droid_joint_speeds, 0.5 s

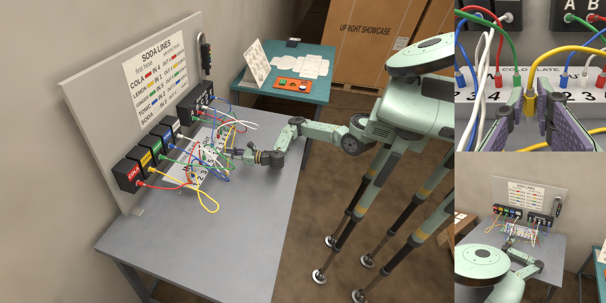R joints 28 71 -94 129 -8 -90 -99, 748 279 99, 97 21 -15, 21 -98 0, 17. Torso joints 616. Base. Camera 249 1035 915, 41 -62 -66, -84 -55 -1

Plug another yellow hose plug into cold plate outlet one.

[0.01, 0.03, 0.05, -0.25, 0.06, 0.26, 0.01, 1.00, 0.000, 0.000, 0.000, 0.000]
